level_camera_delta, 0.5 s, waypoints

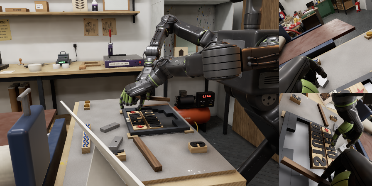R 39 301 1059, -2 100 -3, -34 -3 -94, 0, tips 15 37 124, 16 56 126, 7 44 67, -10 41 59, -22 40 54. L -41 303 919, -23 95 20, 96 19 20, 34, tips 15 -13 124, 15 -81 125, 6 -44 74, -10 -40 66, -21 -39 60. Base. Camera 386, 0 26 97, 100 2 0

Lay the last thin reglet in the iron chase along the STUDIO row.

R521501452498533500500t502507498i501493498m500500500r500500500l500500500 L460501461494500493499t500500500i500500500m500500500r500500499l500500500 B500500500
